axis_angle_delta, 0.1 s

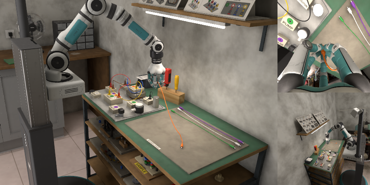R 597 -177 208, 6 2 -100, -18 -98 -3, 5, tips 0 -15 143, 10 -4 145, 5 6 144, -5 7 144, -11 -4 146. Base. Camera -353 -1459 817, 50 78 -38, 85 -53 2

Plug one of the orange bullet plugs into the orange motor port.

position: 0.7 5.9 1.0; rotation: -0.77 0.05 0.63 6.3; gripper: 1.4; thumb: 0.0 1.6 -1.1; index: -3.3 1.2 -3.0; middle: -1.7 -2.5 -2.4; ring: 1.7 -2.3 -2.2; little: 3.6 1.2 -3.3
base: 0.0 0.0 0.0
